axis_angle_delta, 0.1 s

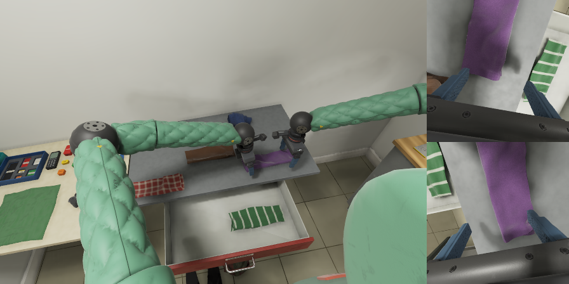R 652 -293 818, 0 10 -100, 99 -10 -1, 99. L 671 -108 819, -1 -14 -99, -100 10 0, 97. Base. Camera 145 148 1645, 64 -13 -75, -28 -96 -7

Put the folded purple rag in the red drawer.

right position: 2.4 -1.3 -0.4; rotation: 0.15 -0.04 0.99 0.4
left position: 2.2 -1.3 -0.4; rotation: 0.98 -0.06 -0.20 0.2; gripper: 9.9
base: 0.0 0.0 0.0
